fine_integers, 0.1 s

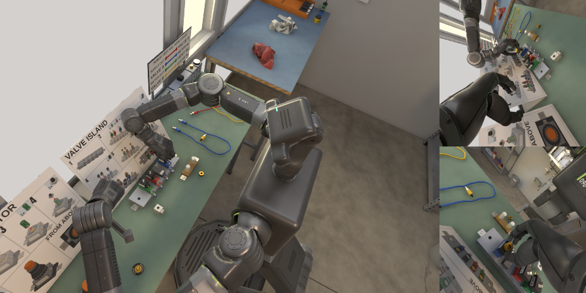R 438 -66 103, -1 1 -100, -95 -31 1, 23, tips 15 28 125, 24 66 126, 6 65 125, -10 40 66, -21 39 60. L 449 240 218, 46 1 -89, -2 100 0, 50, tips 15 -15 124, 24 -79 126, 6 -79 125, -10 -40 66, -22 -39 59. Base. Camera 92 487 1065, 14 -59 -79, -89 -43 17
43833,-6568,10302,-25445,18413,239,2289,1517,2759,12482,2367,6565,12588,596,6531,12529,-970,4020,6616,-2139,3875,5972,44859,23960,21849,-310,26624,99,4958,1529,-1468,12385,2421,-7922,12550,584,-7928,12498,-987,-4042,6612,-2152,-3923,5925,0,0,0

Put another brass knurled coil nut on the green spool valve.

44007,-6640,10193,-28225,13831,-57,2276,1532,2758,12487,2366,6569,12587,598,6457,12477,-973,4025,6620,-2119,3869,5974,44884,23928,21833,-303,26627,102,4948,1534,-1474,12387,2418,-7927,12548,580,-7933,12494,-989,-4044,6594,-2129,-3919,5894,-3,10,0
